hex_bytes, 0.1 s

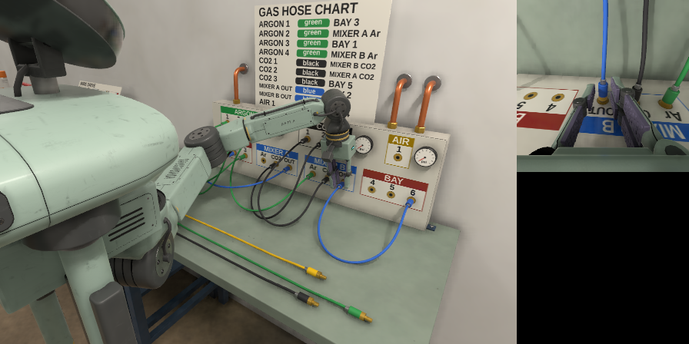R 247 419 864, 19 97 12, -80 8 59, 26. Base. Camera 519, 0 41 91, 100 1 0

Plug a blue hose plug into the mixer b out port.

8088007C8800800800C8D800800800
